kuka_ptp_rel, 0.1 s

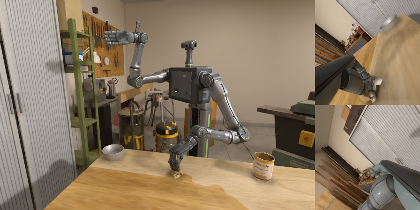R joints 86 -1 103 -1 -101 98, 709 59 843, 59 79 -17, 80 -60 2, 114, tips 18 -13 147, 25 124 148, 5 125 149, -15 125 145, -33 123 122. L joints -5 36 118 27 -56 -1, 543 440 97, 27 14 -95, -94 25 -23, 0, tips 18 -47 149, 25 -64 151, 5 -61 149, -15 -57 145, -33 -60 130. Torso joints 695. Camera 1068 1073 645, -53 -82 -22, -84 54 0

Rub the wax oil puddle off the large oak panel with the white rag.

R: PTP_REL {A1 0.03, A2 -0.02, A3 0.05, A4 -0.03, A5 -0.07, A6 -0.01}
L: PTP_REL {A1 1.16, A2 1.33, A3 -2.45, A4 1.75, A5 1.28, A6 -0.65}
L: GRIP(0.1)
